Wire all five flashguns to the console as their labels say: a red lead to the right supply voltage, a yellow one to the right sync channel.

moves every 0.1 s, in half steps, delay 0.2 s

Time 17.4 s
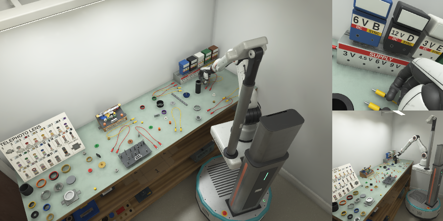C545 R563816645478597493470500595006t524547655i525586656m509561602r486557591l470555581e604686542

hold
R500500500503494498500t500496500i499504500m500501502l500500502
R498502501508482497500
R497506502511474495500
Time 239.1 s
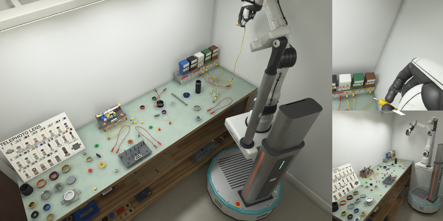C545 R620679624478598501505500600000t525554655i526580656m510564589r485561579l469559572e641664498

B502499500
hold
hold
hold
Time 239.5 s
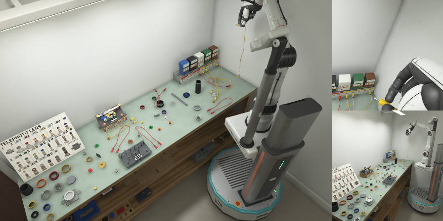C545 R620679625478598501505500600000t525554655i526580656m510564589r485561579l469559572e641664499

B502499500
B509495500
B517490500
B517490500
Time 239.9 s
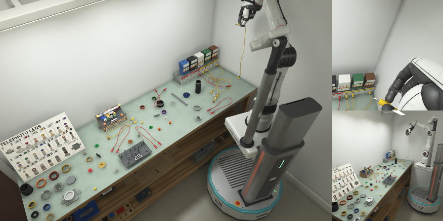C545 R620679626478598501505500600000t525554655i526580656m510564589r485561579l469559572e642664500

B509495500
hold
Rt500506497i501494497
Rt500505497i501495497
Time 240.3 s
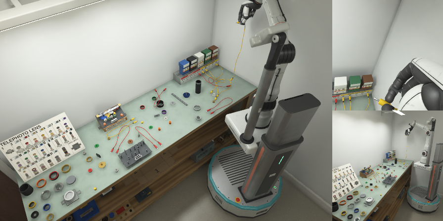C545 R622679632478597501505500600000t525554655i526580656m510564589r485561579l469559572e643664506

hold
Rt500504498
hold
hold
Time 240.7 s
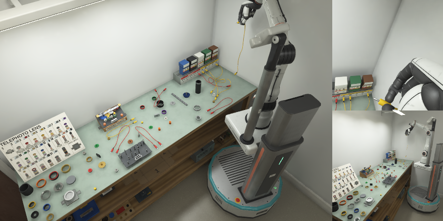C545 R622679632478598501505500600000t525554654i526580656m510564589r485561579l469559572e643664505

hold
hold
hold
hold
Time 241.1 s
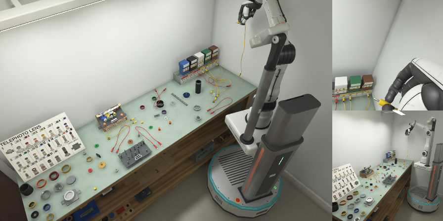C545 R622679632478598501505500600000t524554654i526580656m510564589r485561579l469559572e643664505

hold
hold
hold
hold
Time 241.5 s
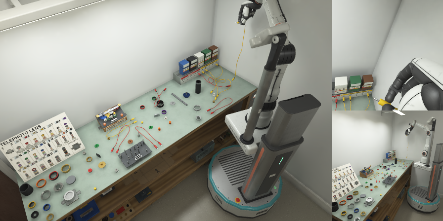C545 R622679632478598501505500600000t524554654i526580656m510564589r485561579l469559572e643664505

hold
hold
hold
hold
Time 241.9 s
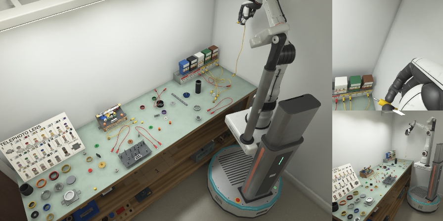C545 R622679632478598501505500600000t524554654i526580656m510564589r485561579l469559572e643664505

hold
hold
hold
hold
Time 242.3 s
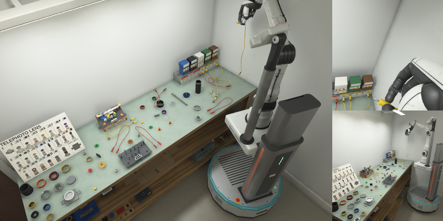C545 R622679632478598501505500600000t524554654i526580656m510564589r485561579l469559572e643664505

R498508497498500501500
R492520496496502501500
R487532492494502499500
R482538490493502500500
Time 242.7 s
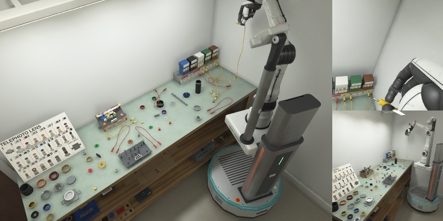C545 R621682631478597500505502600000t524554654i526580656m510564589r485561579l469559572e643664505

R475548490491502501500
R466556496491502501500
R457552504491502501500
R453544509493502500500t501505498
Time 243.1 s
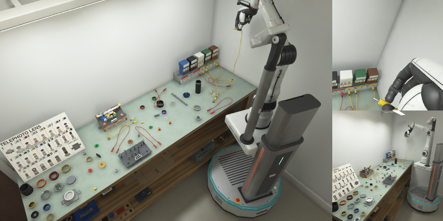C545 R614694630477597493507508599000t524554654i526580656m510564589r485561579l469559572e643664504

R452536515496502501500t501506498i501494497
R454526518t501507497i501493496
R455522520499502503500t501506498i501494497
R454520521t501504498i501495497
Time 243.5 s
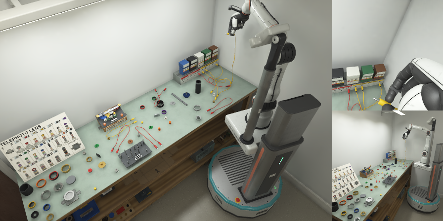C545 R605700633477597490508512599000t525554654i526580656m510564589r485561579l469559572e643664508

R454524521501504502500t501505498i501494497
R452528522501506502500i501495497
R446538523498506501500t501506498i501494497
R439552528498508501500t501505498i501495497
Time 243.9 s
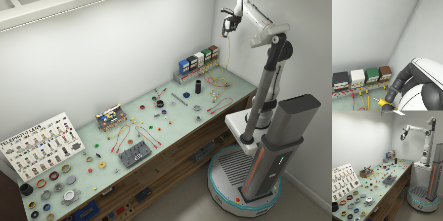C545 R594706638476597491511512599000t525554654i526580656m510564589r485561579l469559572e641664514

R438576529497514502500
R443594526497518502500t501506497i501494496
R460610519496520501500t501507497i502492496
R474618512496522501500t501508496
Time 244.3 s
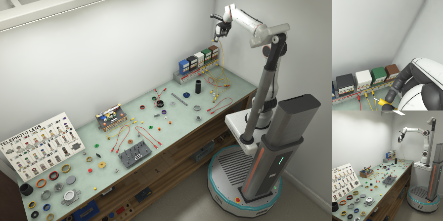C545 R580722644475596490520515597000t525554654i526580656m510564589r485561579l469559572e637665523

R487622509496524501500t501509496i502490495
R497620509497524499500t501510495
R507618514497526499500i501490494
R516616525497528499500
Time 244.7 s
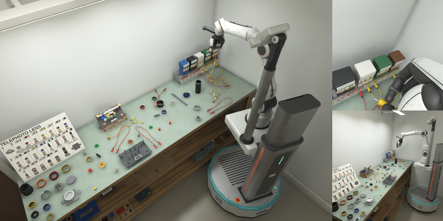C545 R576752648473596491539520590000t525554654i526579656m510564589r485561579l469559572e632667530

R527610537500528500500
R532606546501528502500
R541602552502530503500
R545598557505530504500
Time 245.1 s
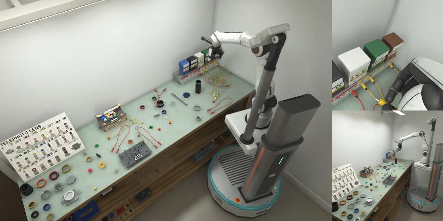C545 R580774655471596494554521581000t525554654i526579656m510564589r485561579l469559572e627672541

R547592560508530504500
R549590564508528504500
R550588565505526504500
R551588562505524504500
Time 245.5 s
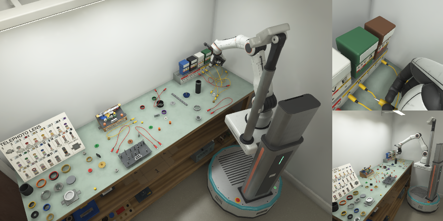C545 R589795669467594503570522568000t525554654i526579656m510564589r485561579l469559572e624680555

R541578552505520504500
R532562538505516504500
R520548523
R512538511
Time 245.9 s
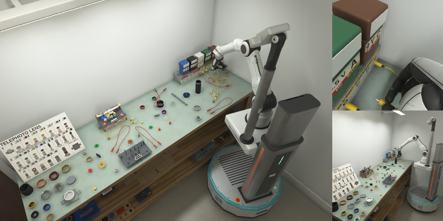C545 R598813681465593510578523558000t525554654i526579656m510564589r485561579l469559572e623690569

R505520504
R503504501t501509496i502491495
Rt501505498i501494497
Rt501504499i501495498
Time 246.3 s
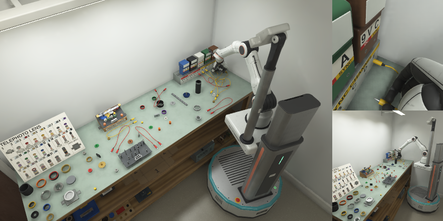C545 R599819683465593511579523557000t525554654i526579656m510564589r485561579l469559572e623693572

hold
Ri501495497
hold
R503498498
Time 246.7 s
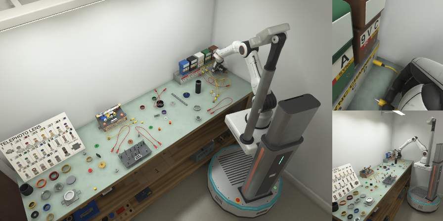C545 R599819683465593511579523557000t525554655i526579656m510564589r485561579l469559572e623693571

hold
hold
hold
R485494517493502493500
R470490531486504490500
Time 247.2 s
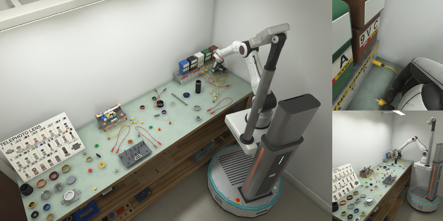C545 R599819682465593511579523557000t525554655i526579656m510564589r485561579l469559572e623693571

R467492534490502492500t500506497i501494497
R478498524t500507496i501493496
R485498517t501508496i502492495
R490498514501500502500t501509496i502491495
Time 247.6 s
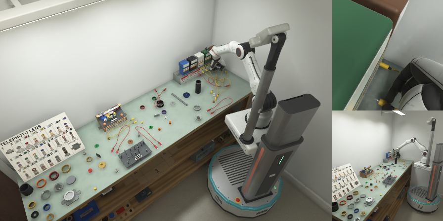C545 R594818688471595505581522554000t525554654i526579656m510564589r485561579l469559572e619701577

R493498512t500505498i501494497
R496496508t500504498i500495497
R496496505
R498498504i501495497
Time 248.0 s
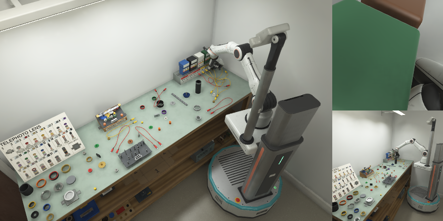C545 R592818692470595505581522554000t525554654i526579656m510564589r485561579l469559572e618703578

R498498504
R498498504t501506498i501494497
Rt501507497i501493496
Rt502508497i502492496
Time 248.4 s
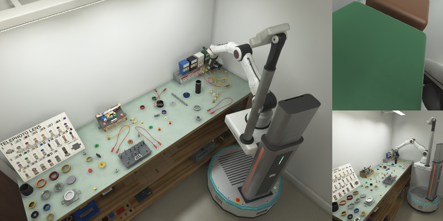C545 R591818692470595506581522554000t524554654i526580656m510564589r485561579l469559572e617704579

Rt502509496i502491495
Rt502510496i502490495
R498496501t502513494i502487493m500500501
R497496502t504520490i504481488r500500501
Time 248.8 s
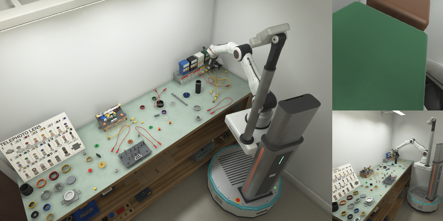C545 R591818692470595506581522554000t524554654i526580656m510564589r485561579l469559572e617704579

R496496505t504521489i504479487
R496496505r500500499
R496496505t504521488m500500499r500500499
R494494506i503478486
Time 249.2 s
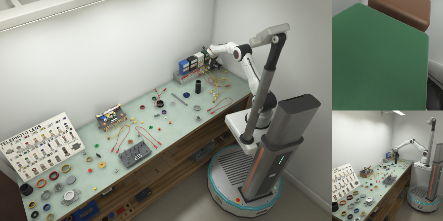C545 R591818693470595506581522554000t524555654i527580656m510564590r486561580l469559572e617705579

R493494507
R491494508
R490494511
R490494511
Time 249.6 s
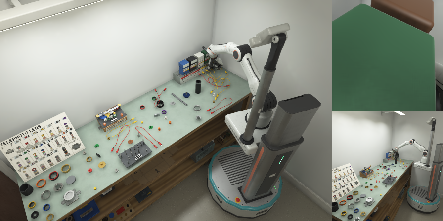C545 R591818693470595505581522554000t523556654i527580657m510564589r486561580l469559572e617706580

R489494509
hold
hold
hold
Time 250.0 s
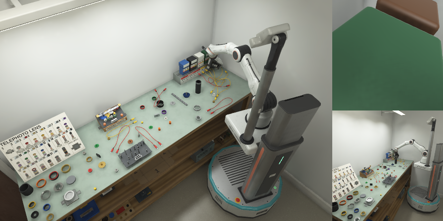C545 R590818694470595506581522554000t523556654i527580657m510564589r486561580l469559572e617707580

R498494501
R501494494t506520489
hold
Rt504516492i503483490
R499494498t501505497i501494497
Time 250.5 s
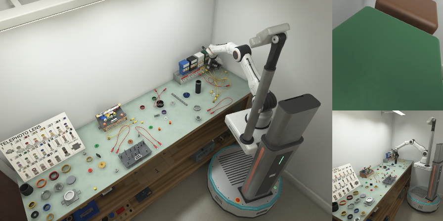C545 R590818694470595506581522554000t525556654i527580657m510564589r486561580l469559572e617706580

R495492503t498499500i496500500
Ri493501498
R501494497t499498500i498501499
R511480488t499497500i499501499
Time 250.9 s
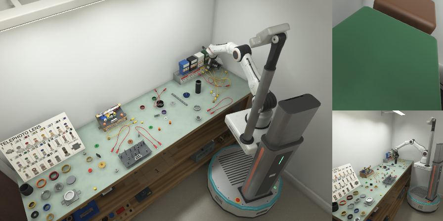C545 R590817694470595506581522554000t524555654i528582658m510564589r486561579l469559572e617706580

R523462480
R531442467m500500501r500500501l500500501
R538430456497500499500t500497500i499502500m500499507r500499502l500499502
R544416443t501495500i499504500m499499508r500497508l501497507
